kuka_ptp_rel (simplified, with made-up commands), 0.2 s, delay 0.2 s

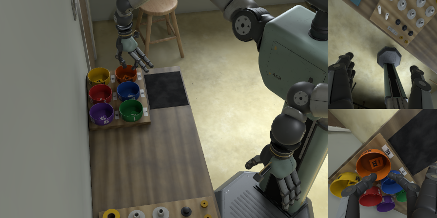R joints 22 105 -59 82 -52 30 -35, 292 -689 916, 9 19 -98, -41 90 14, 25, tips 0 -22 145, 23 102 130, 0 21 146, -23 102 129. L joints 144 35 -123 118 -72 39 -104, 448 185 1183, 0 0 -100, 0 -100 0, 126, tips 0 76 145, 23 -74 147, 0 -74 147, -23 -74 147. Torso joints 778. Base. Camera 1073 473 2172, -43 -51 -74, -76 65 0

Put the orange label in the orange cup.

R: PTP_REL {A1 4.08, A2 7.05, A3 -4.48, A4 8.67, A5 3.55, A6 -2.05, A7 3.24}
R: GRIP(54.6)
R: SET_thumb({thumb_x 0.0, thumb_y -7.2, thumb_z 0.1})
R: SET_middle({middle_x 0.0, middle_y 7.9, middle_z 0.0})
